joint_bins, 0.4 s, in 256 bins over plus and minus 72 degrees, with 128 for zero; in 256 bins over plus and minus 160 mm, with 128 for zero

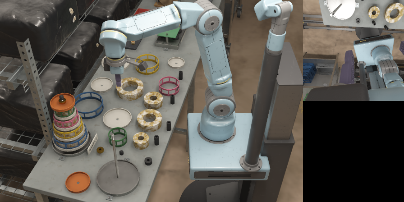R joints -2 7 23 87 -36 105 -8, 441 154 454, 0 0 -100, 0 -100 0, 72. Torso joints 515. Base. Camera 269 1263 1382, 4 -74 -68, -100 -3 -3

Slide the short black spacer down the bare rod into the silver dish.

128 128 128 128 128 128 128 255 128 128 128 111
